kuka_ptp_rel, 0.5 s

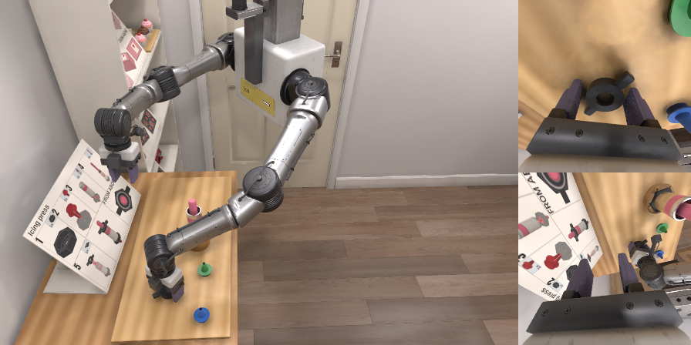R joints 89 -14 -68 36 71 -96 1, 647 111 296, 7 7 -99, -73 68 0, 42. L joints 71 30 -89 45 85 -73 38, 669 339 25, 0 0 -100, -37 93 0, 68. Torso joints 408. Base. Camera 852 1001 1031, -47 -60 -65, -80 60 1

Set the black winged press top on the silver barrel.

L: PTP_REL {A1 0.22, A2 0.23, A3 0.03, A4 0.47, A5 -0.04, A6 -0.27, A7 0.23}
L: GRIP(48.4)
